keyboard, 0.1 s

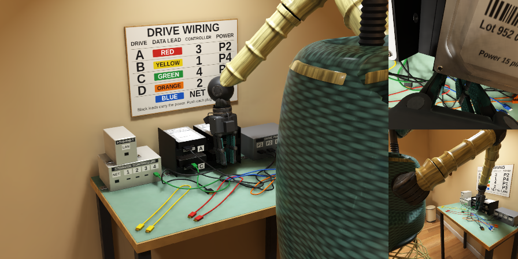R 88 564 1459, 6 99 -12, 90 0 44, 23. Base. Camera 619, -1 30 95, 100 3 0

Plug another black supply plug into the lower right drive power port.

> a1 w1 x10
